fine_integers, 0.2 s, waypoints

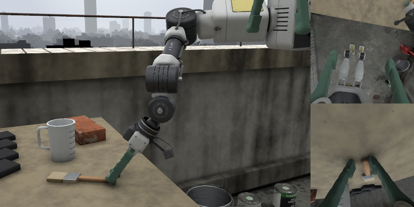R 698 -359 821, 50 -25 -83, 53 84 6, 38. L 429 -53 1248, 0 0 -100, 0 -100 0, 124. Camera 958 457 1244, -42 -88 -23, -90 43 1
69822,-35902,82084,7321,24466,-1411,3753,42878,-5257,124815,31403,18,33,12400

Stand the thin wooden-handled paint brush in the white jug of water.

69991,-36001,81778,7329,24380,-1307,0,43061,-5331,124742,31409,21,5,12400
